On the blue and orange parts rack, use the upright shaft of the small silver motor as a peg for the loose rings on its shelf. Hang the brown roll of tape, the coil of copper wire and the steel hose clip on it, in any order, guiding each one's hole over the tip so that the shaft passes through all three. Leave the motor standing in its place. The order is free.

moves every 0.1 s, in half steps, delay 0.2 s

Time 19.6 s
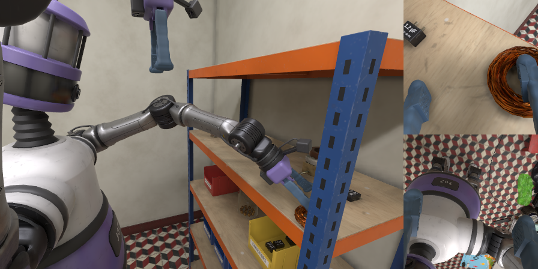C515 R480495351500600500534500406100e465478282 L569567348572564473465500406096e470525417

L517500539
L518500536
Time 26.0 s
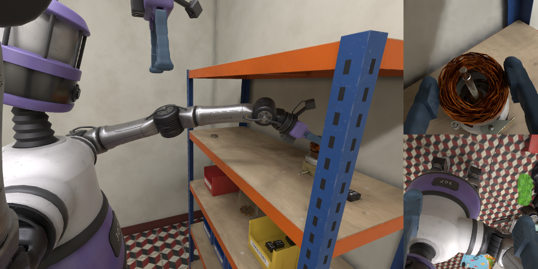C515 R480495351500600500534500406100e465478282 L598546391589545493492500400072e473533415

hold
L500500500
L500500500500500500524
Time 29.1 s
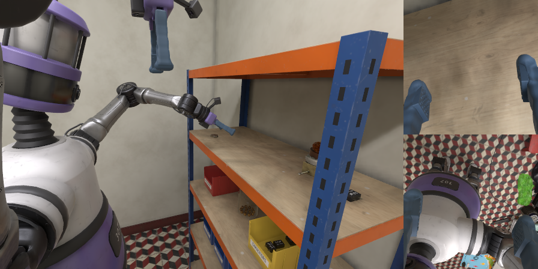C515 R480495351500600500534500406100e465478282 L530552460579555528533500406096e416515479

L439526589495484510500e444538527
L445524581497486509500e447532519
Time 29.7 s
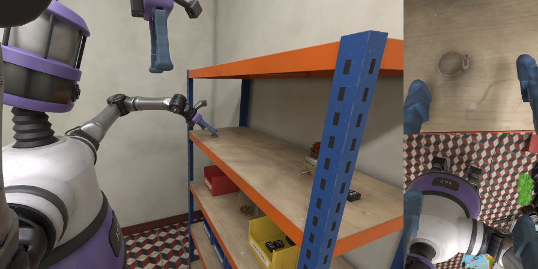C515 R480495351500600500534500406100e465478282 L511559486568564536547500412096e398529488

hold
hold
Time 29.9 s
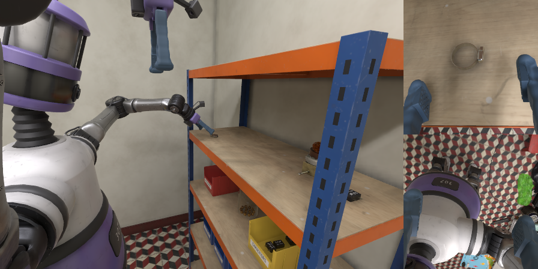C515 R480495351500600500534500406100e465478282 L508561491566566537549500413096e395532489

hold
L513506508501506497474
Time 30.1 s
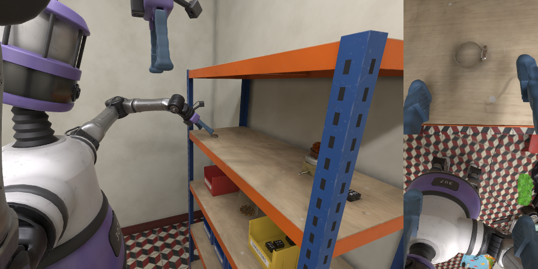C515 R480495351500600500534500406100e465478282 L508561491566566537550500413096e395532490

L524512515501512497500
L532516519501514497500
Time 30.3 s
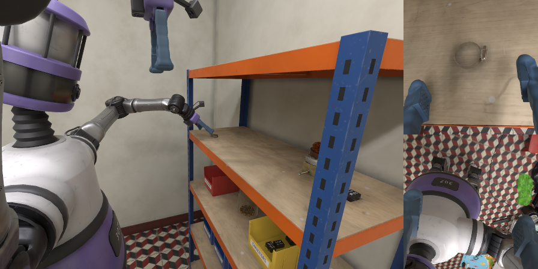C515 R480495351500600500534500406100e465478282 L509561491566565537549500413096e395532490

L533518519503514495500
L531522517503514495500
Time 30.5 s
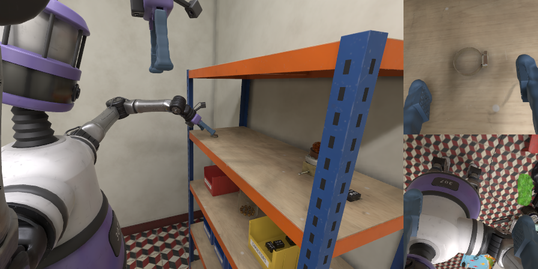C515 R480495351500600500534500406100e465478282 L512562493568565534545500411088e395533490

L526522517501512496500
L521518512501510497500
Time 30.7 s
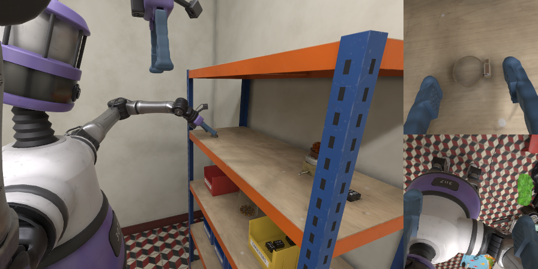C515 R480495351500600500534500406100e465478282 L515565495571563531540500408070e397533490

L513516508501506497500
hold
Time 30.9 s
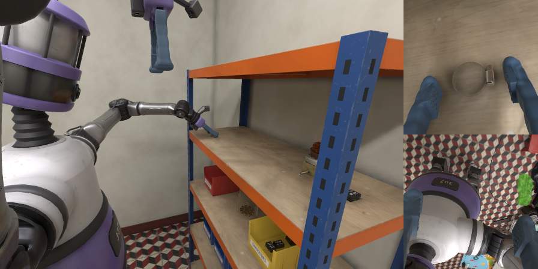C515 R480495351500600500534500406100e465478282 L518567497573562528536500407070e398535490

L501504502
hold
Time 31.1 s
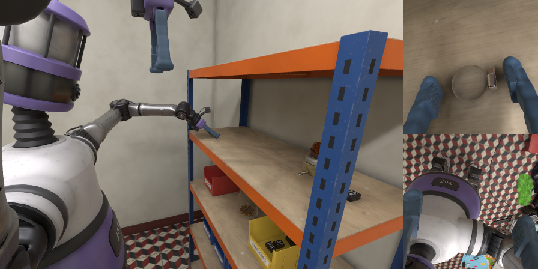C515 R480495351500600500534500406100e465478282 L519568497574562527534500406070e399535490

hold
L504500501
L508500499
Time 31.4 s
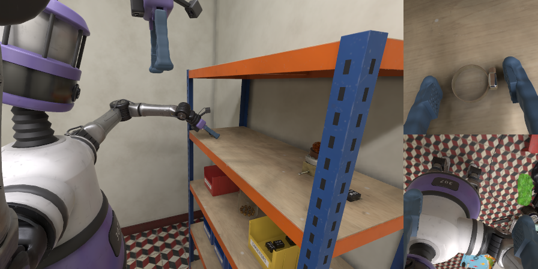C515 R480495351500600500534500406100e465478282 L519569497574561527534500406070e399535490

L508502499
hold
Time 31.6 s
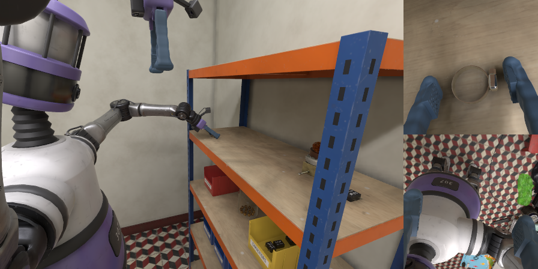C515 R480495351500600500534500406100e465478282 L520569498574561527534500406070e399535490

hold
hold
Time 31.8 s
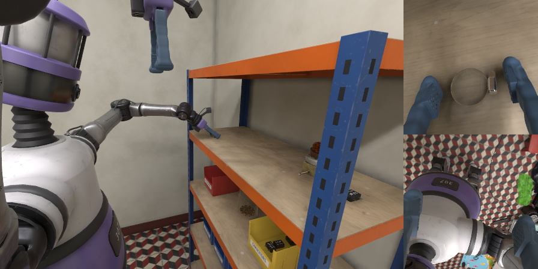C515 R480495351500600500534500406100e465478282 L521569497574561527534500406070e400535490

L500502500500502500490
L500502500500502500490
L500502500500500500474
hold
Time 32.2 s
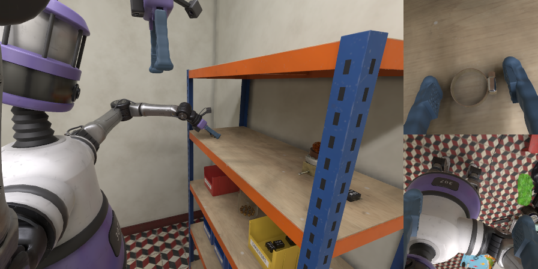C515 R480495351500600500534500406100e465478282 L521569497574561527534500406070e400535490

hold
hold
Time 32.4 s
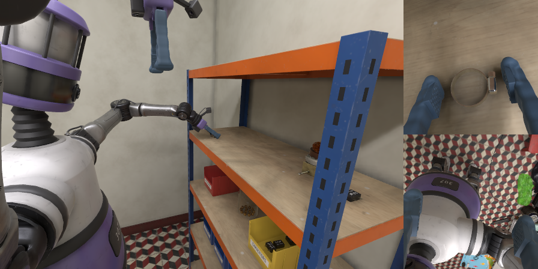C515 R480495351500600500534500406100e465478282 L521568497574561527534500406057e400535490

hold
L501502502500500500494
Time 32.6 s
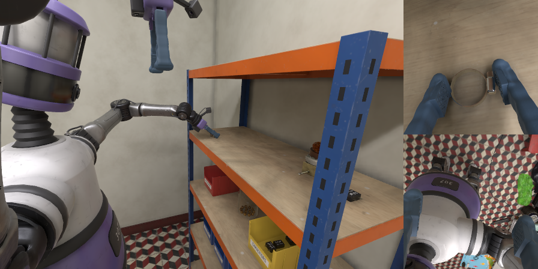C515 R480495351500600500534500406100e465478282 L521568497574561527534500406048e400535490

hold
hold
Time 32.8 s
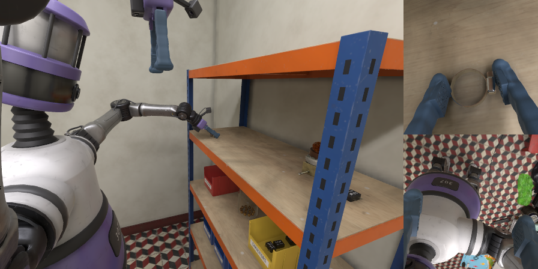C515 R480495351500600500534500406100e465478282 L521568497574561527534500406048e400535490

L510488486500502500500
L523470467500504500500
L537450446501506497500e535468486
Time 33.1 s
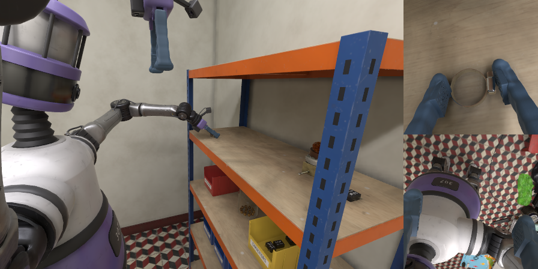C515 R480495351500600500534500406100e465478282 L521568497575561527534500406048e400535490

L545440431503506495500e540458481
L550440422502508493500
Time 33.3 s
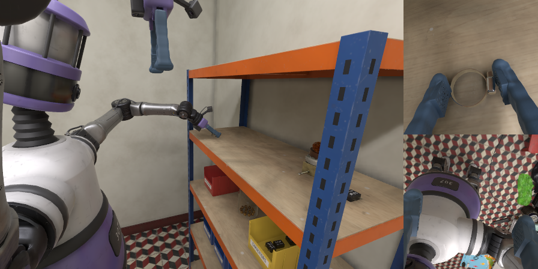C515 R480495352500600500534500406100e465478282 L523566494575561526532500405048e402533490

L554444421502508493500
L556452421500510494500
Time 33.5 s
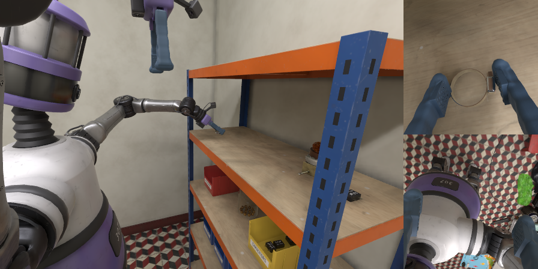C515 R480495351500600500534500406100e465478282 L528559487576560524530500405048e407529487

L555456419500510494500
L556458414502510493500e555466463
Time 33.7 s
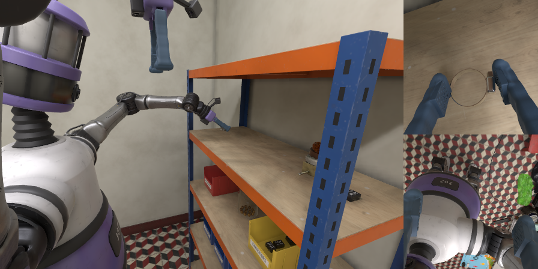C515 R480495351500600500534500406100e465478282 L534553478579558522527500404048e413525485

L558462414502510493500
L558468414502510493500
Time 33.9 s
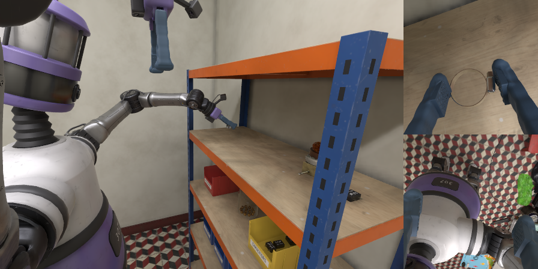C515 R480495351500600500534500406100e465478282 L540548469581556519523500403048e419522481

L558472414502510493500
L560476413502510493500
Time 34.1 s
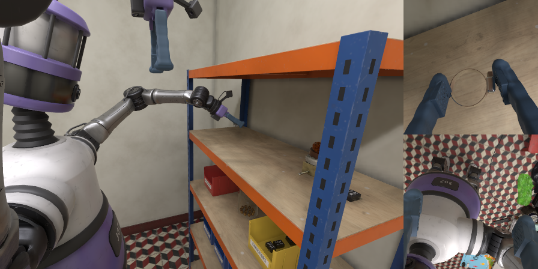C515 R480495351500600500534500406100e465478282 L546544459583554517520500402048e425518477

L559480411500510494500
L561482411499510492500e560490445
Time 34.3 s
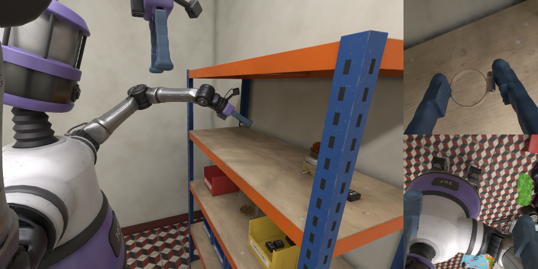C515 R480495351500600500534500406100e465478282 L553541450584552514516500401048e432517472

L561484411501510491500e559492441
L561486411501510491500e557498437
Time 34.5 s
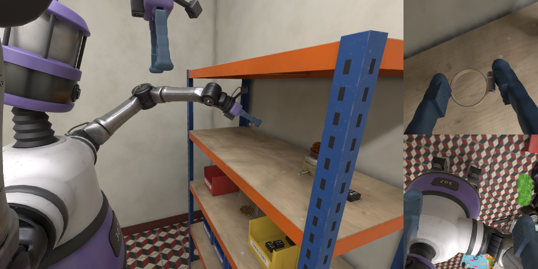C515 R480495351500600500534500406100e465478282 L559539440586550511513500401048e439516466

L562488412499510492500
L564488412500510494500
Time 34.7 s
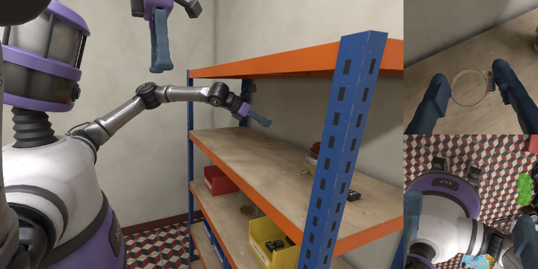C515 R480495351500600500534500406100e465478282 L566537430588547508509500400048e445515460

L564488414500510494500
L564490414500510494500
